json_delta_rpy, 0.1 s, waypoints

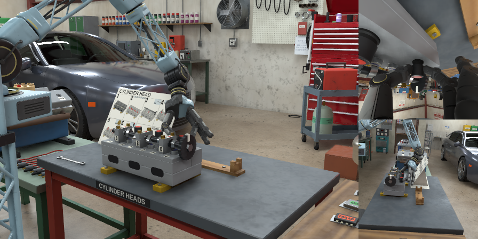R 471 -459 150, -55 -32 -77, 49 -87 1, 22, tips 0 -25 174, 30 99 175, 0 21 176, -30 103 173. Camera -808 -1011 524, 89 39 -21, 40 -92 0

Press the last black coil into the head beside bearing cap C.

{"arm": {"position": {"x": -0.3, "y": -0.8, "z": -0.4}, "rotation": {"roll": 0.3, "pitch": -0.4, "yaw": 0.2}, "grip": 0.05, "thumb": {"thumb_x": 0.0, "thumb_y": 36.6, "thumb_z": -18.5}, "index": {"index_x": 0.0, "index_y": -0.4, "index_z": 0.2}, "middle": {"middle_x": 0.0, "middle_y": -55.0, "middle_z": -37.0}, "ring": {"ring_x": 0.0, "ring_y": 4.9, "ring_z": -3.4}}}
